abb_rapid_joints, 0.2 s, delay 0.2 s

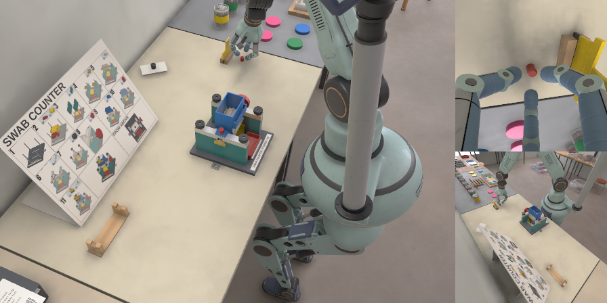R joints 40 28 112 23 22 -29, 372 -322 40, 19 -10 -98, 85 -49 21, 26, tips 0 -21 147, 18 11 147, -18 10 147. Torso joints 208. Base. Camera -44 876 1013, 23 -60 -77, -92 -39 2
MoveAbsJ [39.9,27.5,111.5,23.0,22.5,-29.2], vmax, fine, tool0;
g_MoveTo 26.3;
Set_thumb [0.0,-21.2,146.6];
Set_index [18.3,10.5,146.7];
Set_middle [-18.3,10.5,146.8];
Set_torso [207.6];
Set_base [0.0,0.0,0.0];

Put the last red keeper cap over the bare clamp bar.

MoveAbsJ [39.2,29.2,111.4,22.6,21.1,-28.0], vmax, fine, tool0;
g_MoveTo 26.2;
Set_thumb [0.0,-21.0,146.5];
Set_index [18.4,10.6,146.6];
Set_middle [-18.3,10.6,146.7];
